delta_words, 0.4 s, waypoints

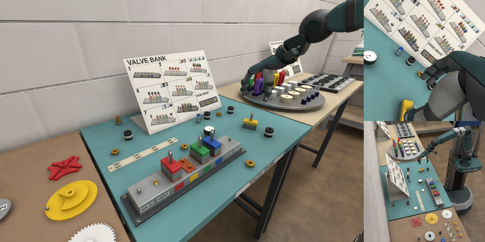R 251 205 567, -4 100 -3, -62 0 79, 63, tips 15 8 125, 21 85 126, 4 86 125. Base. Camera 360, -1 47 88, 100 2 0

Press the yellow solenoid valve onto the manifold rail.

R left 1 near 1 tipaway 0 open 1t500500500i500500500m500500500 B462500499
